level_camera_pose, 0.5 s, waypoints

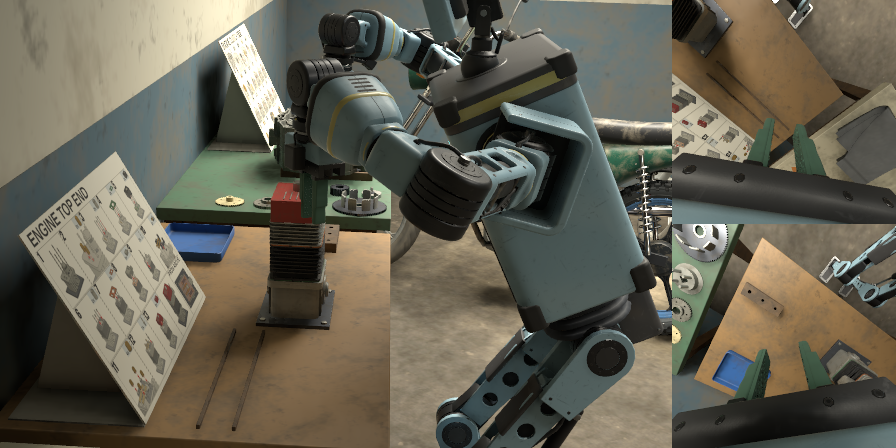R 14 443 2023, 0 100 0, 68 0 -73, 38. L -23 445 1365, 0 100 -1, 51 0 -86, 25. Base. Camera 760, 1 32 95, 100 -3 0
R503611756500600500568500427038 L494611591500600499551500414025 B500500500

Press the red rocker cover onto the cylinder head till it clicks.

done
